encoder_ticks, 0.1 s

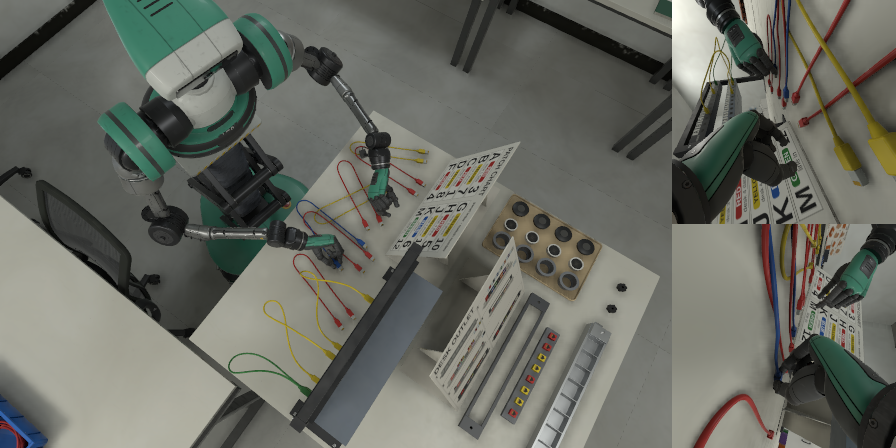R joints 20 17 -40 101 14 -36 -59, 543 8 13, 81 -8 -59, 10 99 0, 2, tips 15 34 124, 16 57 125, 7 44 72, -10 40 64, -21 39 57. L joints 6 44 -8 107 72 -37 -101, 549 251 52, 81 8 -58, -10 100 0, 15, tips 15 -25 125, 15 -68 125, 6 -43 74, -10 -40 66, -21 -39 59. Torso joints 227. Base. Camera 807 -250 1310, -26 25 -93, 70 71 0
2274,2245,1597,3194,2211,1634,1376,2,15,34,124,16,57,125,7,44,72,-10,40,64,-21,39,57,2111,2545,1952,3262,2871,1629,901,15,15,-25,125,15,-68,125,6,-43,74,-10,-40,66,-21,-39,59,227,0,0,2048

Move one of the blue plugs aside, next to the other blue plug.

2277,2242,1597,3205,2209,1619,1379,0,17,52,118,19,39,118,7,44,69,-10,40,61,-21,39,56,2111,2545,1952,3262,2871,1629,901,15,15,-26,124,15,-68,125,6,-43,74,-10,-41,66,-21,-39,60,227,0,0,2048
